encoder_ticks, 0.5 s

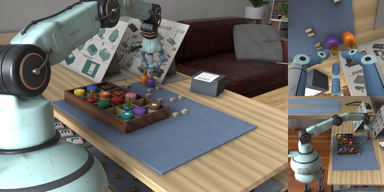R joints 67 65 33 11 62 -24, 280 -712 96, 11 -26 -96, 69 -68 26, 28, tips 0 -22 147, 19 11 147, -19 11 146. Torso joints 188. Base. Camera -789 271 518, 70 -62 -36, -64 -76 6
2813,2784,2424,2172,2752,1777,28,0,-22,147,19,11,147,-19,11,146,188,0,0,2048

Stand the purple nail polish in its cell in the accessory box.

2810,2805,2422,2178,2736,1775,18,0,-16,147,15,8,147,-15,9,146,188,0,0,2048
